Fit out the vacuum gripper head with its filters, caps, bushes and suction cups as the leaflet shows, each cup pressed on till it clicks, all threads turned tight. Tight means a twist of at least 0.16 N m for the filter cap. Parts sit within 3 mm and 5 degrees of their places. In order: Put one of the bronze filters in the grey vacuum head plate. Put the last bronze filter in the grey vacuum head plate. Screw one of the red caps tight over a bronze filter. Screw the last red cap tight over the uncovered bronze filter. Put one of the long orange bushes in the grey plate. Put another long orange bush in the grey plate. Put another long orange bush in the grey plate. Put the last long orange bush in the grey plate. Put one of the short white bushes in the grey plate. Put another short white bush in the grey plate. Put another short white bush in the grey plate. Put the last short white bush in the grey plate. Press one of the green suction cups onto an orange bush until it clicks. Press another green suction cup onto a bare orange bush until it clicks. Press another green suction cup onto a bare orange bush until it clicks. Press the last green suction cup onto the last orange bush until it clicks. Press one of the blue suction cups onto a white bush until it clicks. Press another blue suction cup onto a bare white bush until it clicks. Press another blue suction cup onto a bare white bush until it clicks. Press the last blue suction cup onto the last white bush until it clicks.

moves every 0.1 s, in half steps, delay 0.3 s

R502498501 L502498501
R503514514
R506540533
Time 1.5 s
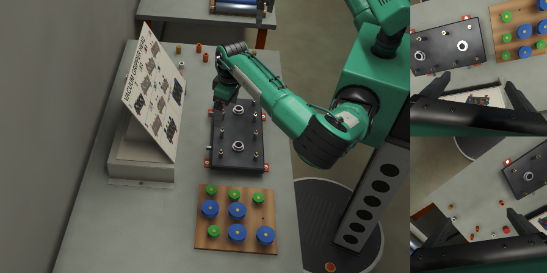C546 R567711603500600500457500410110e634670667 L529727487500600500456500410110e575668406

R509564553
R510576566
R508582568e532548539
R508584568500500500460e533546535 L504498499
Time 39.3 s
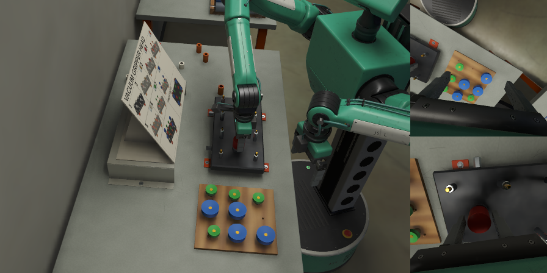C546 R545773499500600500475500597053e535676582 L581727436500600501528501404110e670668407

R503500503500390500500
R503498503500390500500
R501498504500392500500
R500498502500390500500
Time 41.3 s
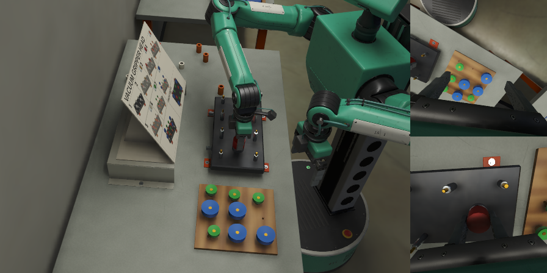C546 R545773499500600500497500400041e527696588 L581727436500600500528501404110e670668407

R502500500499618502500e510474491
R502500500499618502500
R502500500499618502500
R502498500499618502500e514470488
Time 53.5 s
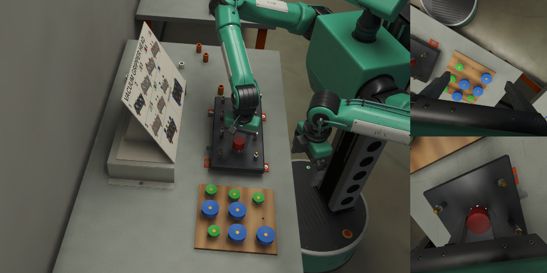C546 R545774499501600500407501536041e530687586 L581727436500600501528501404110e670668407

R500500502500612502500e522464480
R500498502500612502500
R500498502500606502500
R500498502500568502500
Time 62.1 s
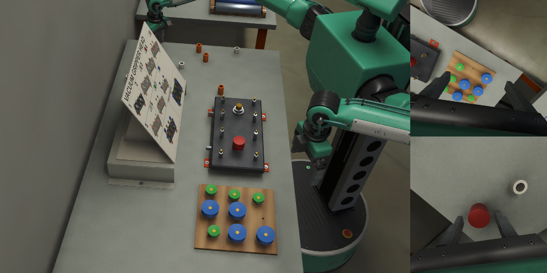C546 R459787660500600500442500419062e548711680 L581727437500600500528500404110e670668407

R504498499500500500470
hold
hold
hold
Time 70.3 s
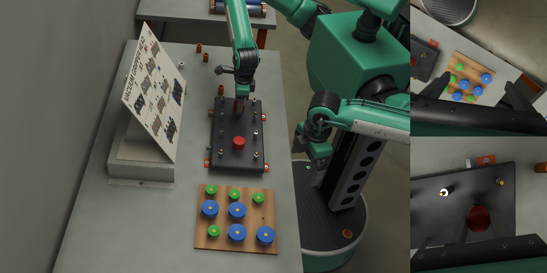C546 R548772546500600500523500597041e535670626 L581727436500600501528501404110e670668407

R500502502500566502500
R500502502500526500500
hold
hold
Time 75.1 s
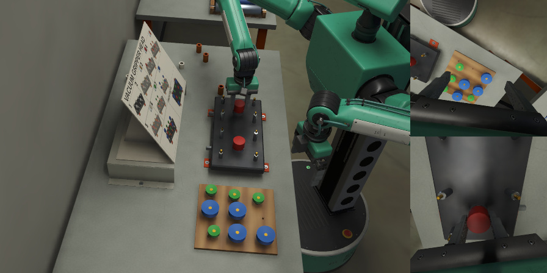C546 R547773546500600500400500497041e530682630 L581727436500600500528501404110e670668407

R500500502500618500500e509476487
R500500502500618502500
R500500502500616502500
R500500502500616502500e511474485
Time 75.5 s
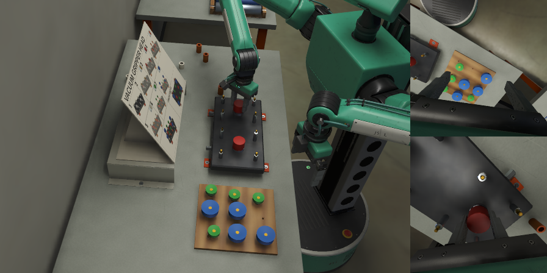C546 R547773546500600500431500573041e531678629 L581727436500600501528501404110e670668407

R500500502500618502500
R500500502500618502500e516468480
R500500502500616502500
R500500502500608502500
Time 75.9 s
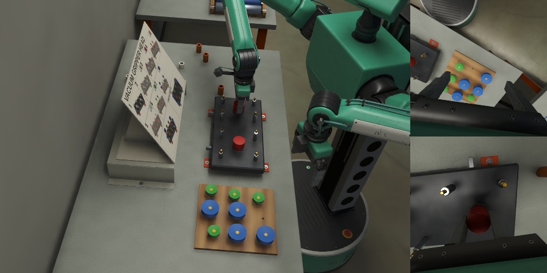C546 R547773546500600500508500600041e534672626 L581727436500600501528501404110e670668407

R500500502500570500500
R500500502500528500500
hold
hold
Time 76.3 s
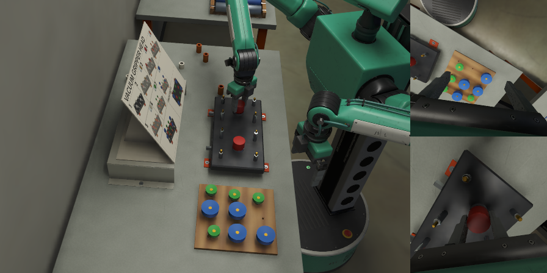C546 R547773546500600500578500562041e537666623 L581727436500600501528501404110e670668407

R502498501500500502512
R502498501500492502500
R502500501500454500500e493510504
R500500502500412500500
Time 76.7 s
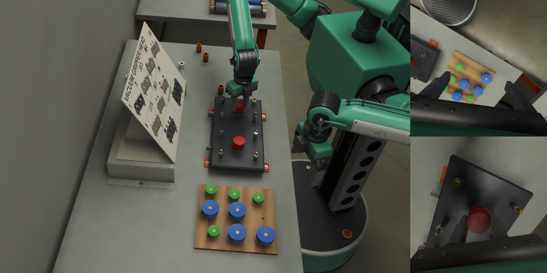C546 R547773546500600500586500552041e537665622 L581727436500600501528501404110e670668407

R501500504500388500500
R501498504500384500500
R500498502500384500500e485530514
R500498502500384500500
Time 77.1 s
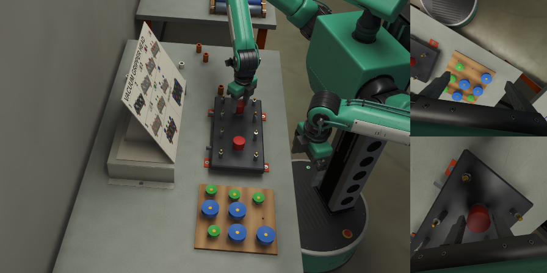C546 R548773546500600500565500576053e536667623 L581727436500600501528501404110e670668407

R502500501500384500500
R503500503500384500500e488528511
R500500502500384500500
R500498502500384500500
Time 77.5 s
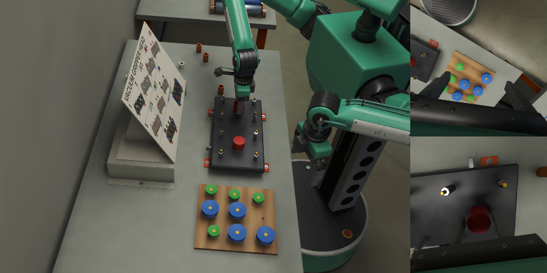C546 R547773546500600500487500599053e533674627 L581727436500600501528501404110e670668407

R500498502500384500500e492524508
R501500504500384500500
R502500501500384500500
R502500501500384500500e493520506
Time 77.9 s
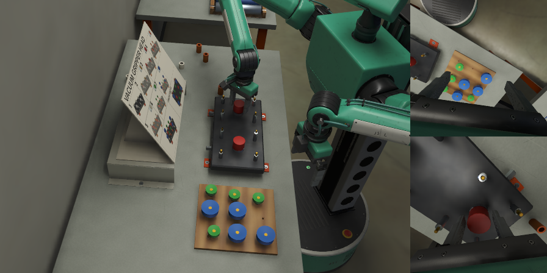C546 R547773546500600500418500557053e531680629 L581727436500600501528501404110e670668407

R500498502500384500500
R501498504500384500500
R501498504500386500500e495520503
R500500502500384500500
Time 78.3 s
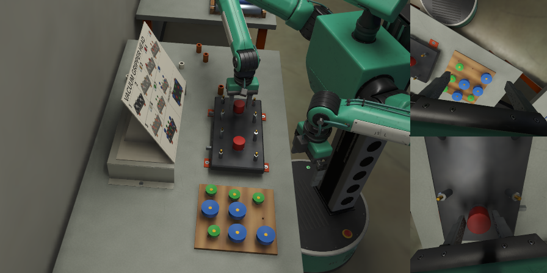C546 R547773546500600500403500477053e529684631 L581727436500600501528501404110e670668407

R500498502500384500500
R502500501502384500500e494518501
R502500501502384500500
R502498501500390500479e497512503
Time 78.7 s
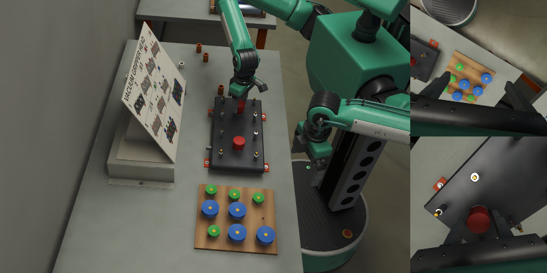C546 R547773546499600500452500412053e528688632 L581727436500600500528501404110e670668407

R500498502500430500500
R500498502500480500500
R500498502500542500500
R500500502500588500500e503488495
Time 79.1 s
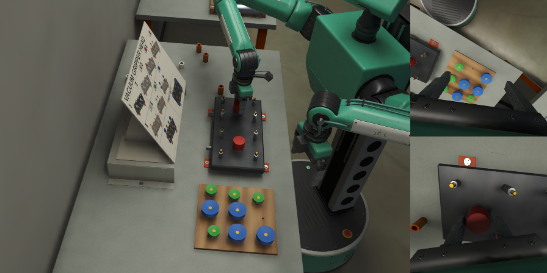C546 R547773546500600500531500405043e527691633 L581727436500600501528501404110e670668407

R500500502498612500500
R500500502498616500500
R500500502500616500500e504484493
R500500502499616502500
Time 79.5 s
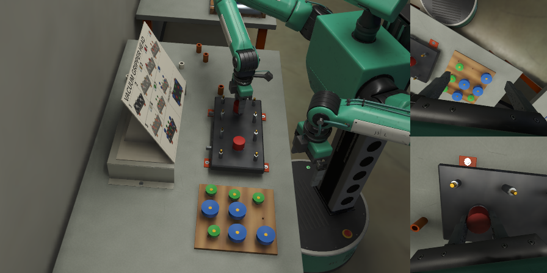C546 R547773546500600500513500401042e527690633 L581727436500600501528501404110e670668407

R500500502499616502500
R500500502498618500500e506480492
R500500502499616502500
R500500502500616502500
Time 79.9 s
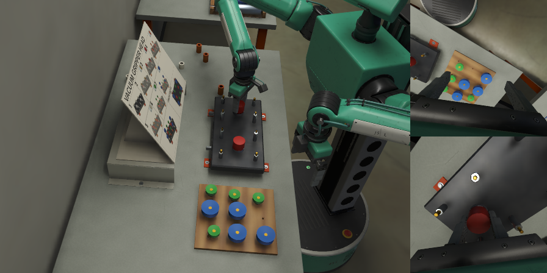C546 R547773546500600500427500431042e528686632 L581727436500600501528501404110e670668407

R500500502499616502500
R500500502499616502500e508478490
R500500502500616502500
R502500501500616502500e507476488
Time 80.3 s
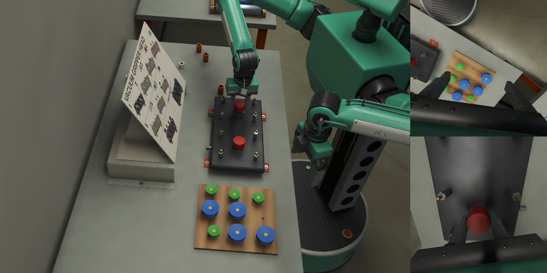C546 R547773546500600500400500498042e529683631 L581727436500600501528501404110e670668407

R502500501500616502500
R502500501500616502500e509474485
R502500501500616502500
R502500501500616502500e512470483
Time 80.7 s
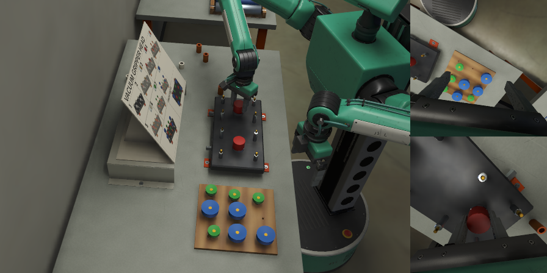C546 R547774546500600500431500572042e531679629 L581727436500600501528501404110e670668407

R502498501500618502500
R502498501500616500500e514468480
R502498501500616500500
R502498501500608500500
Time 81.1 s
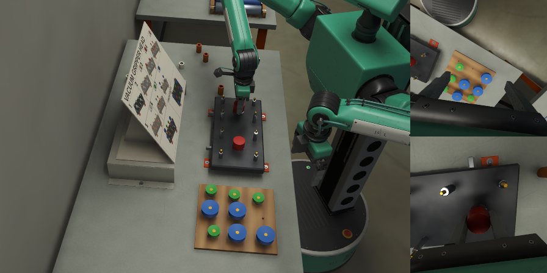C546 R547774546500600500508500600042e533674627 L581727436500600500528501404110e670668407

R502498501500570500500
hold
hold
R502498501500500500500
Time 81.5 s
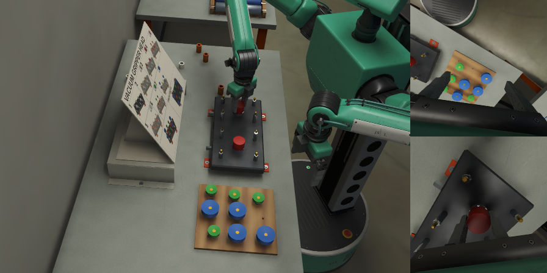C546 R547774546500600500578500562042e536667623 L581727436500600501528501404110e670668407

hold
R502498501500500500512
hold
R502498501500494500500
R500500502500454500500
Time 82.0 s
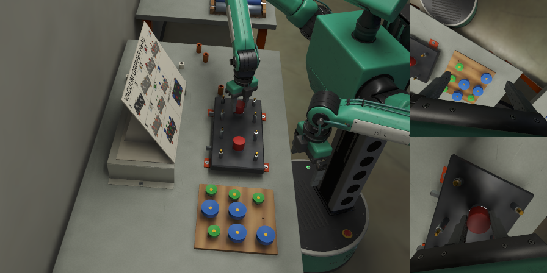C546 R547774546500600500585500553042e536666623 L581727436500600501528501404110e670668407

R500500502500412500500e488524511
R499500504500388500500
R500498502500384500500
R502498501500382500500
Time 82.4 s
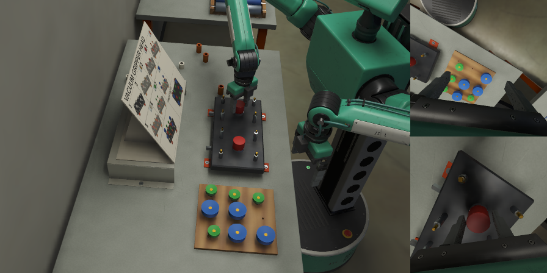C546 R548774546500600500572500569054e536667623 L581727436500600501528501404110e670668407

R502500501500384500500e486528512
R501500504500384500500
R501498504500384500500
R500498502500382500500e490524509
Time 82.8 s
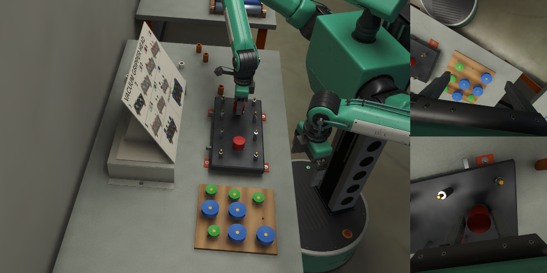C546 R548774546500600500487500599054e532675627 L581727436500600501528501404110e670668407

R502500501500384500500
R502500501500384500500
R500500502500384500500e492522508
R500498502500384500500
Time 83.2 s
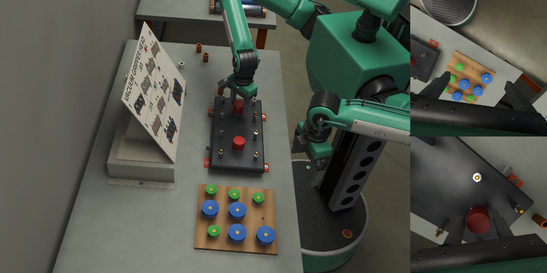C546 R547774546500600500424500565054e531679629 L581727436500600501528501404110e670668407

R501498504500384500500
R503498503500384500500e494520510
R500500502500384500500
R502500501500384500500e495516505
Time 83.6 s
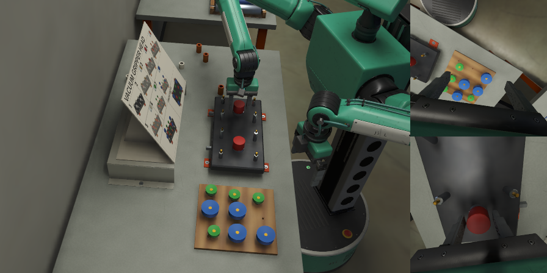C546 R548774546500600500401500487054e529683630 L581727436500600501528501404110e670668407

R500500502500384500500
R500498502502384500500
R500498502502384500500e495516503
R500498502500384500500
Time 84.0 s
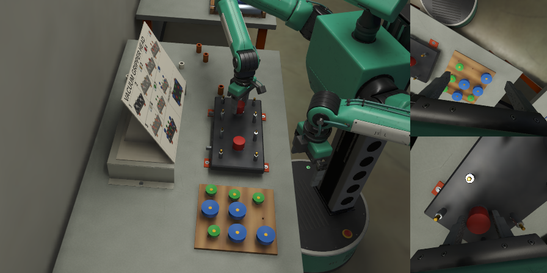C546 R548774546499600500444500417054e528687632 L581727436500600501528501404110e670668407

R503498503500384500500
R503500503500384500500e497514503
R500500502502390500479
R500498502502428500500
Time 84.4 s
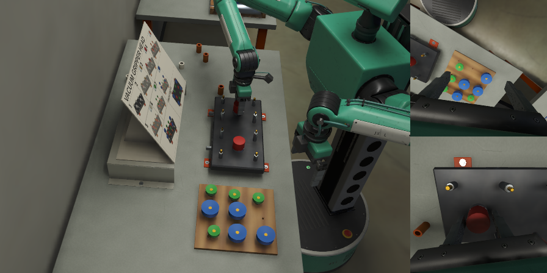C546 R547774546500600500523500403054e527691633 L581727436500600501528501404110e670668407

R502498501500478500500
R502498501498540500500
R502500501500586500500e501488498
R502500501500608500500
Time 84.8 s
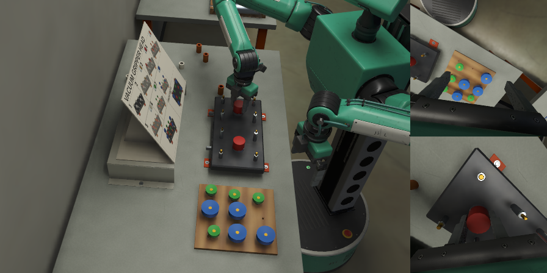C546 R547774546500600500575500434042e526693633 L581727436500600501528501404110e670668407

R502500501498612500500e503486497
R502500501498612500500
R502500501498612500500e504486493
R502500501498612500500
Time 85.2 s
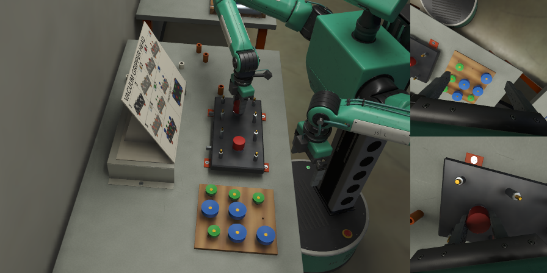C546 R547774546500600500526500403041e527692633 L581727436500600501528501404110e670668407

R502500501498612500500
R502500501498612500500e505484495
R502500501499614502500
R502500501499612502500
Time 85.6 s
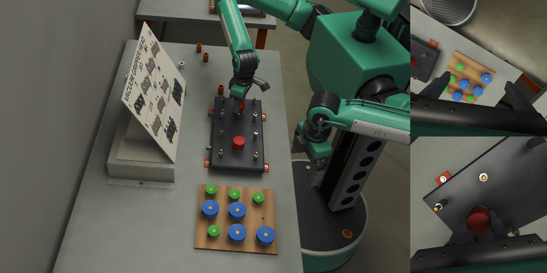C546 R547774546500600500448501414041e528689632 L581727436500600501528501404110e670668407

R502500501499612502500e504484493
R502500500499612502500
R502500500499612502500e506480490
R500500500499612502500
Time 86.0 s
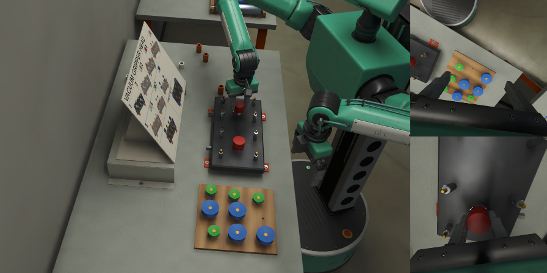C546 R547774546500600500402501478041e529685631 L581727436500600501528501404110e670668407

R500500502500612502500e508478490
R500500502500612502500
R500500502500612502500
R500500502500612502500e508474484
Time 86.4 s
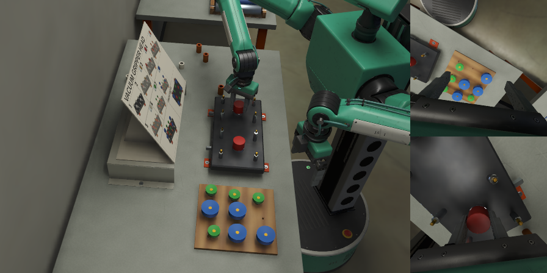C546 R548774546501600500417501556041e530682630 L581727436500600501528501404110e670668407

R500500502500606502500
R500500502500568502500
hold
hold
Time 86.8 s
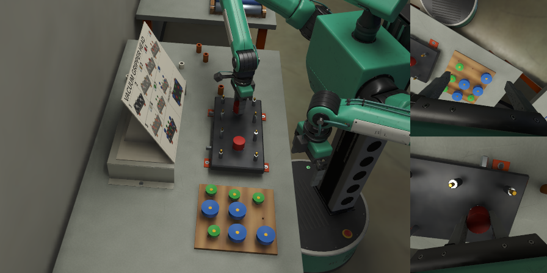C546 R548774546501600500482500598041e532677628 L581727436500600500528501404110e670668407

hold
R500500502500518502500
R500500502500538502500
R500500502500546502500
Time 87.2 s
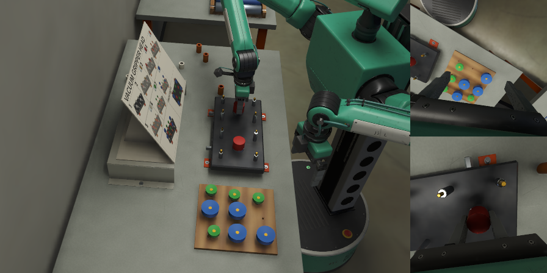C546 R548774546500600500503500600041e532675627 L581727436500600501528501404110e670668407

R500500502500546502500e507484488
R500500502500548502500
R500500502502544500500
R500500502502528500500
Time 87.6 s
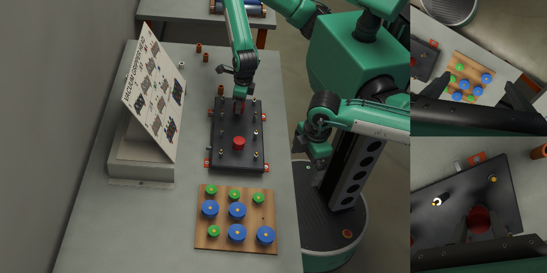C546 R548774546500600499528500596041e533674627 L581727436500600501528501404110e670668407

hold
hold
R500498502500514500500
R500498502500528500500
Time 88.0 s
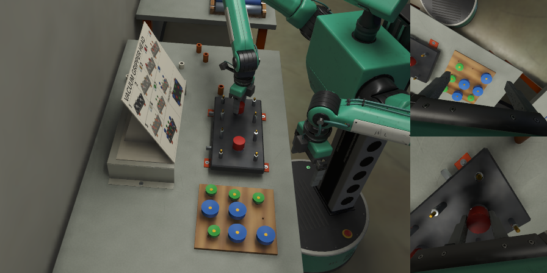C546 R547774546500600500551500586041e534671625 L581727436500600501528501404110e670668407

R500498502502534500500
R500498502500532500500
R500498502500522500500
hold
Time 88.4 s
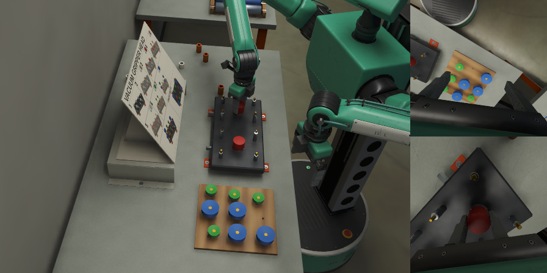C546 R547774546500600500561500579041e534671625 L581727436500600501528501404110e670668407

hold
R500498502500502500512
hold
hold
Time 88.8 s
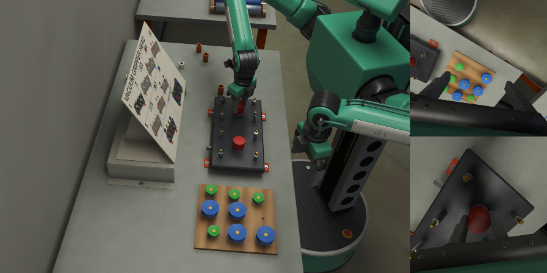C546 R547774546500600500570500572041e535670624 L581727436500600501528501404110e670668407

hold
R503500503500494500500
R503500503500458500500
R502500501500420500500e491518504
R500498502500400500500
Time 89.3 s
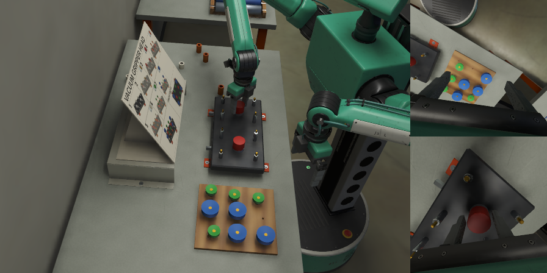C546 R547774546500600500570500571053e535670624 L581727436500600501528501404110e670668407

R500498502500396500500
R501500504500396502500
R501494504500402500500
R499466506500432500500e504498517
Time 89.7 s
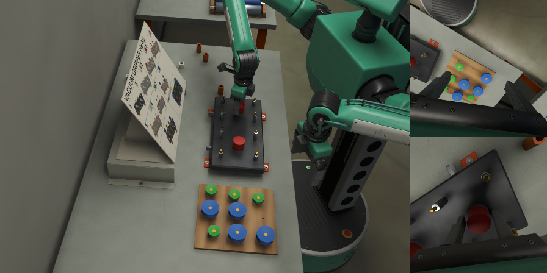C546 R547774546500600500521500598053e533674627 L581727436500600501528501404110e670668407

R497442513500466500500
R489442540500476500500
R478462569500470500500
R470490586500464500500
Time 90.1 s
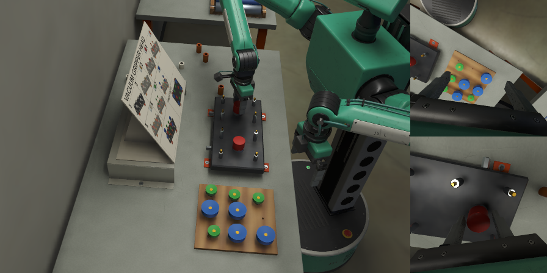C546 R547772546500600500466500594053e532676629 L581727436500600501528501404110e670668407

R468512588500462500491
R468524588500462500500e524538589
R470526588500462500500e530538587
R472526587500464500500e533540583
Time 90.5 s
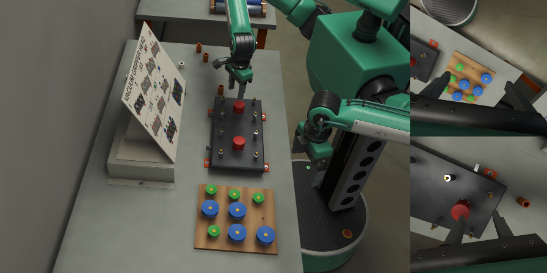C546 R543764558500600500447500585053e537676646 L581727436500600501528501404110e670668407

R473530583502466500500e531546577
R476536563502470501500e521550559
R486540543500478502500e510556539
R495526520500488500500e502534518
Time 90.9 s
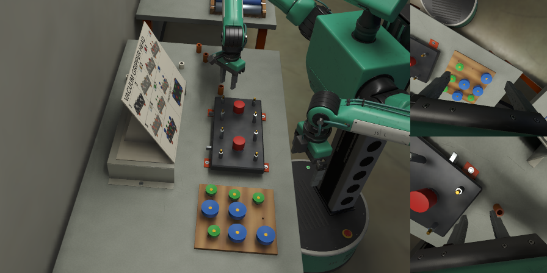C546 R536769576500600500426500567044e543685665 L581727436500600501528501404110e670668407

R499508506e499512504
hold
hold
hold
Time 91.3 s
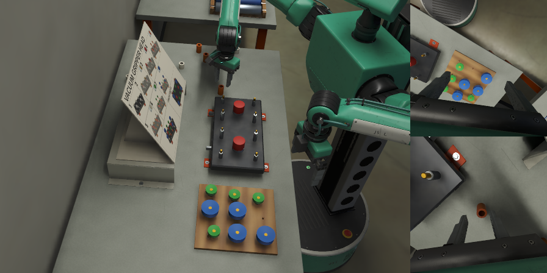C546 R533776586500600500416500554044e546694674 L581727436500600500528500404110e670668407

hold
R500510508
R499524515
R499538513
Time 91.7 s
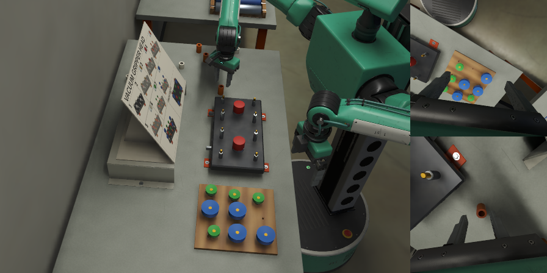C546 R533776586500600500416500554044e546694674 L581727436500600500528501404110e670668407

R499544506
R501540504
R502528501e493520496
R502514501e496516499
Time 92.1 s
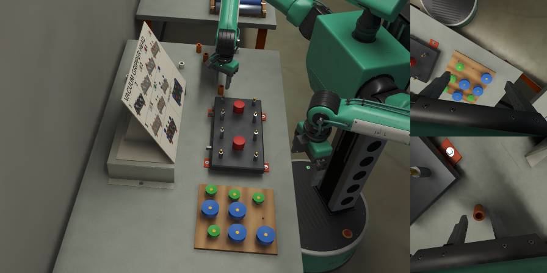C546 R532782587500600500416500554044e546697675 L581727436500600500528500404110e670668407

hold
hold
R502498500500500500470
hold
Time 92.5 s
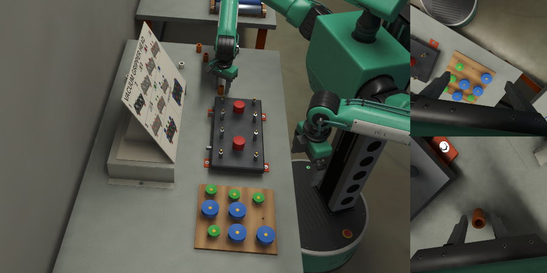C546 R532787588500600500416500554044e545701675 L581727436500600500528501404110e670668407

hold
hold
hold
hold
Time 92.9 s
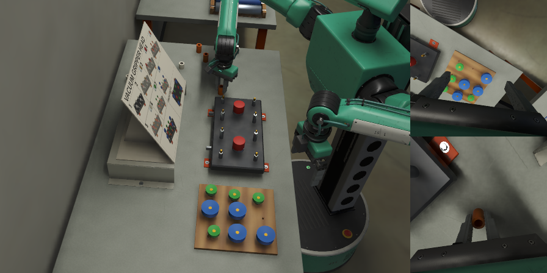C546 R532787587500600500416500554023e545701675 L581727436500600500528501404110e670668407

R502464501500496502500
R502430500500490502500
R507406486500480500500
R515406468500470498500e497456480
R523418441500464500500e480446451
R530440421500464500500
